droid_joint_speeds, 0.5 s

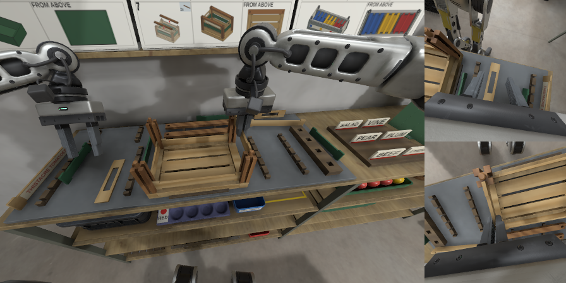R joints 100 23 -90 95 -81 93 -120, 438 -52 161, 1 0 -100, -20 98 0, 5. L joints 103 68 -100 98 -63 114 -134, 333 347 155, -50 -11 -86, -21 98 0, 49. Torso joints 409. Base. Camera 122 7 425, 71 6 -70, 8 -100 0

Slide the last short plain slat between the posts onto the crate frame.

[-0.24, -0.01, -0.16, 0.01, -0.23, -0.21, 0.01, 1.00, -0.37, -0.53, -0.06, -0.70, -0.11, -0.23, -0.29, 0.66, 0.001, 0.000, 0.000, 0.000]
